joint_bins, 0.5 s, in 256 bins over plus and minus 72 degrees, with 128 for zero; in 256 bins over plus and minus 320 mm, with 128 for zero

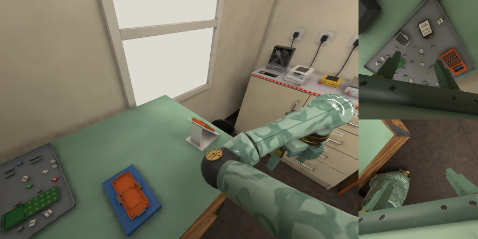R joints 73 -21 67 120 49 149 29, 401 -424 48, 0 0 -100, 2 -100 0, 110. L joints 69 111 -53 124 131 -97 24, 345 486 144, 10 -1 -100, 37 93 2, 70. Torso joints 217. Base. Camera 204 -18 461, 76 -17 -63, -21 -98 0

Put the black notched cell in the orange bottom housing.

128 128 128 128 128 128 128 255 150 130 78 117 115 155 16 162 128 128 128 128
